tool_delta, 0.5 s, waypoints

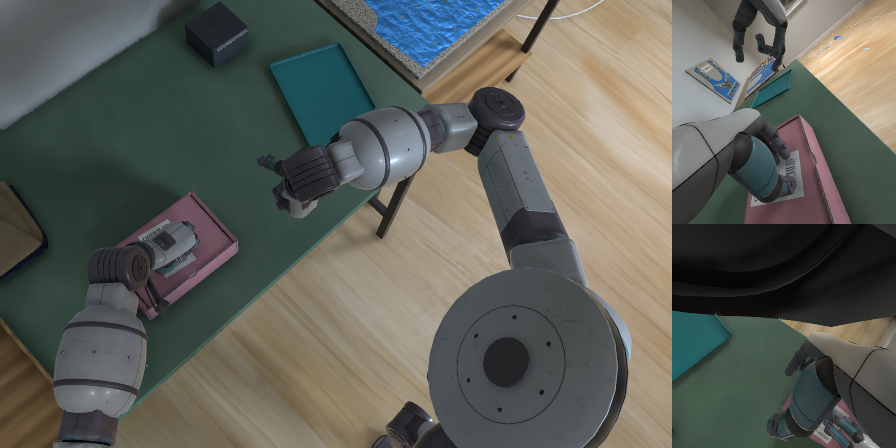R 17 1293 651, -56 58 59, 40 82 -42, 49, tips 21 11 153, 21 105 155, 9 55 93. L -183 1413 516, -7 99 13, -60 6 -80, 29, tips 22 -34 154, 30 -83 155, 6 -83 154. Base. Camera 1509, 11 91 39, 99 -11 0

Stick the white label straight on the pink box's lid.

R500500500500500500501t500500500i500500500m500500499 L476568436497505493524t500514499i500487500m500487500 B500500500
